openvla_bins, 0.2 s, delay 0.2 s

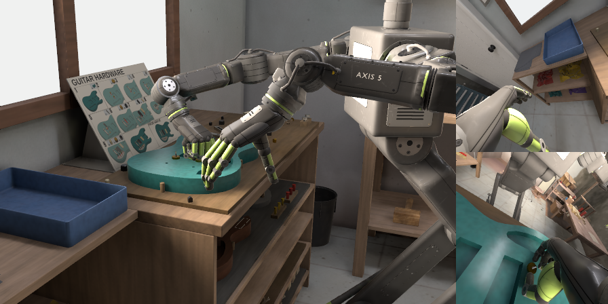R -79 32 1416, -1 96 29, 84 17 -51, 13, tips 18 27 106, 17 67 108, 6 44 74, -10 40 66, -21 39 59. L 24 48 914, -1 96 29, 99 -3 14, 96, tips 15 12 123, 21 -106 124, 4 -106 125, -13 -107 122, -28 -104 102. Base. Camera 496, 1 -96 -29

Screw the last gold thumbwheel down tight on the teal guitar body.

128 128 128 128 128 128 22 128 124 128 128 127 128 128 128 128 128 128 128 128 128 128 128 128 128 128 128 128 255 128 128 128 128 128 128 128 128 128 128 128 128 128 128 128 128 128 128
